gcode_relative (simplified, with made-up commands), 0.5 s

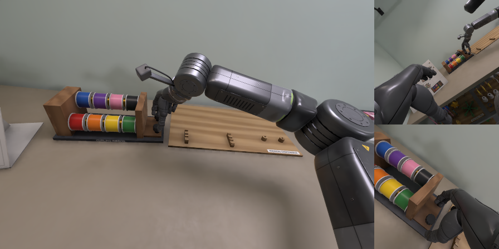R 653 -151 872, 3 22 -97, 99 -12 0, 68, tips 15 6 124, 23 90 126, 6 88 125, -10 40 66, -21 39 59. L 200 331 1066, 45 -21 -87, -79 37 -50, 96, tips 15 12 123, 21 -106 124, 4 -106 125, -13 -107 122, -28 -104 102. Base. Head -24 20. Camera 239 -37 1173, 71 -39 -59, -39 -91 13

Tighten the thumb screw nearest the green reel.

T1 G91 G1 X0.0 Y-0.1 Z-11.4 A-1.7 B0.3 C7.3 S40.9
T1 M100 (thumb) 0.4 9.2 0.0
T1 M100 (index) 0.1 -12.0 0.3
T1 M100 (middle) 0.0 -9.8 0.1
